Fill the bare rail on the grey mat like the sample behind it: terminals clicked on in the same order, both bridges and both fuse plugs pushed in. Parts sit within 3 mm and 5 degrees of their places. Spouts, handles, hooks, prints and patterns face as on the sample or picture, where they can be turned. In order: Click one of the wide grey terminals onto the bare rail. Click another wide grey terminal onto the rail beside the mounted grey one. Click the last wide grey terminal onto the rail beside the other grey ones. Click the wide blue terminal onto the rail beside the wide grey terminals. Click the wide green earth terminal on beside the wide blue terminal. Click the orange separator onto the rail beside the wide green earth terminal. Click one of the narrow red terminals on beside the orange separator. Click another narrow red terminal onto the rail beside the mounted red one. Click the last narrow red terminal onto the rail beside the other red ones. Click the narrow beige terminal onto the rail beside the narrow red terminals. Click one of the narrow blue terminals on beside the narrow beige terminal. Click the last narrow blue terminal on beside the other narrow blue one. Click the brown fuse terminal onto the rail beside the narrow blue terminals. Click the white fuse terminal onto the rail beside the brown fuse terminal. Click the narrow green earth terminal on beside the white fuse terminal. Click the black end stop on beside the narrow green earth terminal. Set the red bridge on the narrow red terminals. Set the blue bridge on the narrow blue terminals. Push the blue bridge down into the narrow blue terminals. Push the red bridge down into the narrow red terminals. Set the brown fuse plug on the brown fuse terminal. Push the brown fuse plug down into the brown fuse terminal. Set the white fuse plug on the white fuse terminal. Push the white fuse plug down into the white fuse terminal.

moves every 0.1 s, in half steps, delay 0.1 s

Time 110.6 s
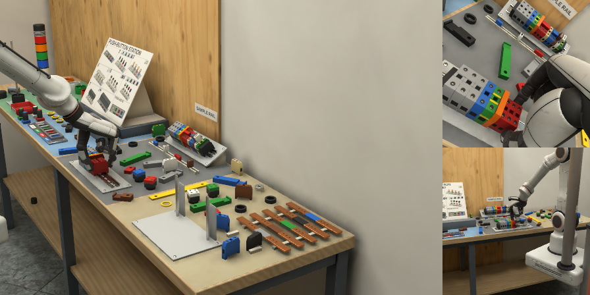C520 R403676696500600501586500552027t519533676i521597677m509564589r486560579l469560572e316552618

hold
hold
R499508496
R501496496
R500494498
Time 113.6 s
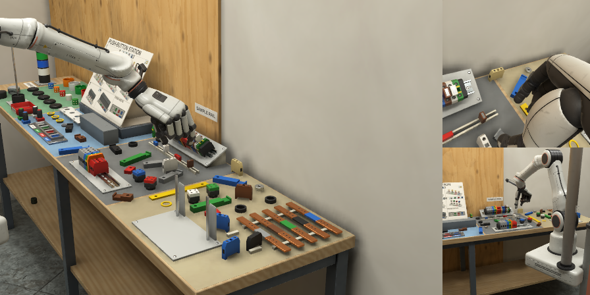C520 R468656696518596522589494455041t521524676i522609678m509562605r486557594l470555585e346562638

R572502500509534496500
R576502501509536496500
R580502500509536496500
R582502502509534496500
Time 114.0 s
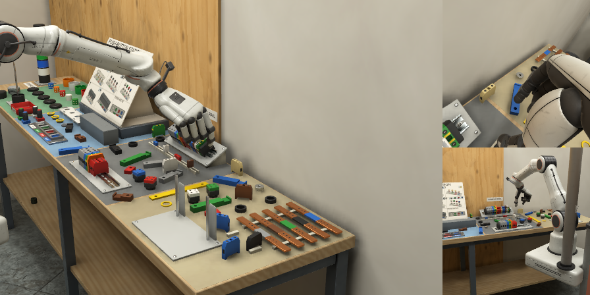C520 R486657696525594523574496433041t521524676i522609678m509562605r486557594l470555585e359572645

R582506500507532496500
R582512502507530496500
R570522502507524494500
R554528502505518495500
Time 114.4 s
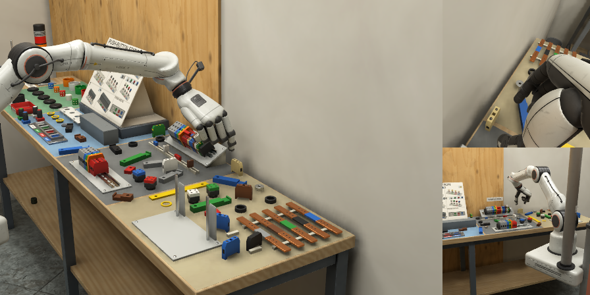C520 R505661696532592521556500417041t521524676i522609678m509562605r486557594l470555585e373590653

R533526501503512495500
R515524501
R502514502
hold
